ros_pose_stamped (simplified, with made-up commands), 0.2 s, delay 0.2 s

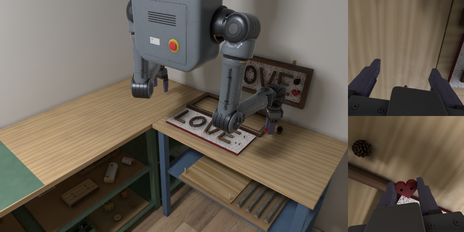R 355 -297 73, 0 0 -100, -80 -61 0, 41. L 286 390 129, 0 0 -100, -14 -99 0, 94. Base. Camera -830 -703 869, 64 57 -52, 65 -76 -2
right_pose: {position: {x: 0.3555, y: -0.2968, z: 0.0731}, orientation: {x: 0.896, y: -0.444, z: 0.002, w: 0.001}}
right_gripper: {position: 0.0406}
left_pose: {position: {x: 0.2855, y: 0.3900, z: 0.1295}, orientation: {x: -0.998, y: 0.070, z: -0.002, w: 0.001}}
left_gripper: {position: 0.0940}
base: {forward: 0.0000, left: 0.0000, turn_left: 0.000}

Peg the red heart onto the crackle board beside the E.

right_pose: {position: {x: 0.3160, y: -0.2691, z: 0.0731}, orientation: {x: 0.952, y: -0.306, z: 0.000, w: 0.000}}
right_gripper: {position: 0.0306}
left_pose: {position: {x: 0.2856, y: 0.3900, z: 0.1295}, orientation: {x: -0.998, y: 0.070, z: -0.002, w: 0.001}}
base: {forward: -0.0001, left: 0.0001, turn_left: 0.000}
